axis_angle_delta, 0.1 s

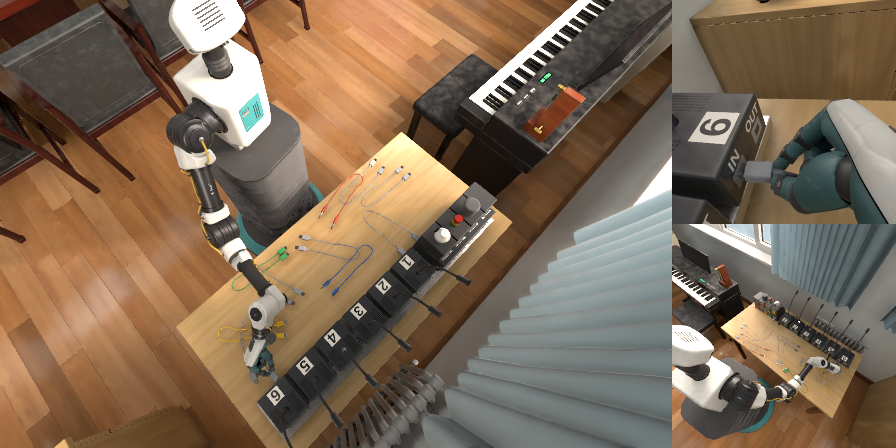R 563 -584 49, 68 -19 -71, -27 -96 0, 0, tips 12 41 124, 16 57 126, 6 43 69, -10 40 61, -21 39 55. Base. Camera 687 -385 1199, -21 28 -94, 80 59 0

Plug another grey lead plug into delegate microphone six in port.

position: 1.3 0.2 0.3; rotation: 0.00 -0.07 -1.00 8.0; gripper: 0.1; thumb: 0.4 1.2 -0.4; index: 0.2 -1.4 -0.5; middle: 0.0 0.0 -0.3; ring: 0.0 0.0 -0.2; little: 0.0 0.0 -0.1
